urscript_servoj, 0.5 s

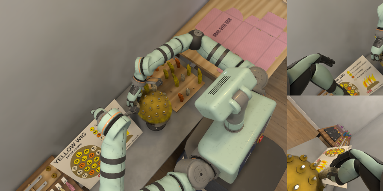R joints 102 32 -59 90 120 -78 18, 461 115 332, 0 4 -100, 9 100 4, 13, tips 13 27 104, 20 51 105, 6 53 105. L joints 132 92 -66 108 147 -125 92, 419 276 540, 0 0 -100, -100 0 0, 81, tips 13 10 103, 18 -89 104, 3 -90 105. Torso joints 189. Base. Camera 93 340 1302, 34 -26 -91, -78 -61 -12
servoj([1.7884, 0.5535, -1.0260, 1.5731, 2.0915, -1.3536, 0.3140]) # right
rq_move(215) # right
set_thumb([0.013, 0.027, 0.104]) # right
set_index([0.020, 0.051, 0.105]) # right
set_middle([0.006, 0.053, 0.105]) # right
servoj([2.3004, 1.6064, -1.1458, 1.8870, 2.5600, -2.1768, 1.6111]) # left
rq_move(0) # left
set_thumb([0.013, 0.010, 0.103]) # left
set_index([0.018, -0.089, 0.104]) # left
set_middle([0.003, -0.090, 0.105]) # left
set_torso([0.189])
set_base([0.000, 0.000, 0.0000])

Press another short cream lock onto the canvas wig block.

servoj([1.7899, 0.5548, -1.0248, 1.5739, 2.0926, -1.3539, 0.3153]) # right
rq_move(194) # right
set_thumb([0.013, 0.023, 0.104]) # right
set_index([0.020, 0.055, 0.105]) # right
set_middle([0.005, 0.057, 0.106]) # right
servoj([2.2984, 1.6066, -1.1459, 1.8885, 2.5583, -2.1750, 1.6105]) # left
set_base([0.000, 0.000, 0.0001])
